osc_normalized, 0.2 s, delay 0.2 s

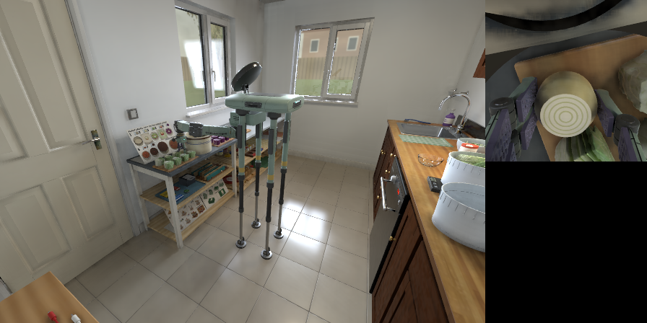R 684 181 823, 0 0 -100, -98 21 0, 57. Base. Camera -628 1330 1467, 47 -78 -41, -86 -52 -1

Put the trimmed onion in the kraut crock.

[0.001, -0.001, 0.205, 0.000, 0.000, 0.000, 0.28, 0.000, 0.000, 0.000]
